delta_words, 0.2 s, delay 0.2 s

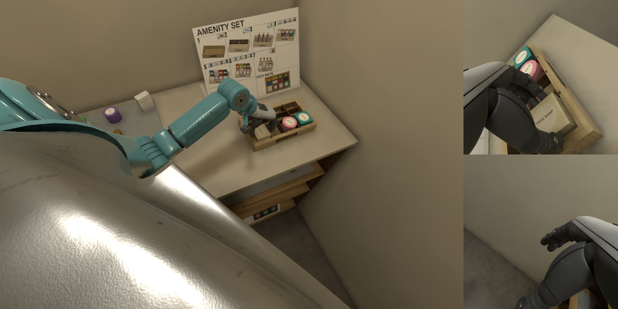R 312 738 -196, 0 100 0, 93 0 36, 96, tips 15 -12 123, 21 106 124, 4 106 125. L 106 562 446, 0 100 2, -91 1 -41, 48, tips 14 -14 124, 23 -77 125, 6 -77 125. Base. Head 40 58. Camera 1469, 0 85 53, 100 0 0

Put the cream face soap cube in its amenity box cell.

R right 0t500500500 L right 1 down 3 close 15t502480497i499509499m500510497 B500500500 E499500
